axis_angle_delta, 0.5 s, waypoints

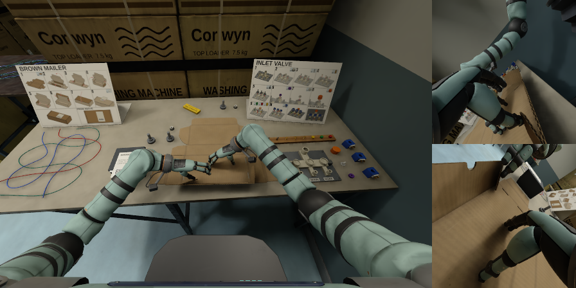R 456 -28 893, 1 3 -100, -2 100 3, 81, tips 13 -11 103, 18 90 104, 3 90 105. L 366 58 953, 4 -52 -85, -6 85 -53, 59, tips 12 -4 105, 18 -75 106, 4 -75 105. Base. Head 0 49. Camera 82 0 1481, 64 0 -77, 0 -100 0

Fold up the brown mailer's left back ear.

right position: -0.1 -0.1 -1.1; rotation: -0.95 0.30 0.05 2.2; thumb: 0.1 0.1 0.1; index: 0.0 0.1 0.0; middle: 0.1 -0.1 0.2
left position: 3.7 5.1 5.2; rotation: -0.47 0.88 -0.01 0.2; gripper: 6.0; thumb: 0.0 0.0 0.0; index: 0.0 0.0 0.0; middle: 0.0 0.0 0.0
base: 0.0 0.0 0.0
